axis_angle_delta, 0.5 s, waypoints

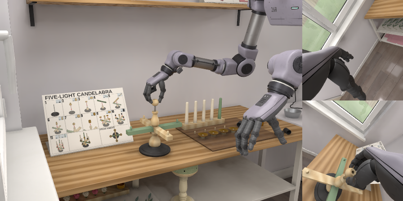R 481 -332 258, 1 3 -100, 99 10 2, 26, tips 15 26 124, 22 67 125, 5 67 125, -12 43 56, -28 40 51. L 317 326 303, -15 17 -97, -99 4 16, 96, tips 15 12 123, 26 -105 124, 5 -106 125, -16 -106 122, -40 -102 103. Base. Camera 735 995 618, -17 -95 -26, -98 17 0

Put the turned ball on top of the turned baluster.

right position: 0.0 0.0 -3.0; rotation: -0.32 -0.94 -0.09 0.4; gripper: 1.1; thumb: 0.3 2.5 -0.8; index: -0.1 -1.4 -0.4; middle: 0.0 -1.3 -0.5; ring: 0.0 -0.1 0.0; little: 0.0 0.0 0.0
left position: 0.0 0.0 0.0
base: 0.0 0.0 0.0
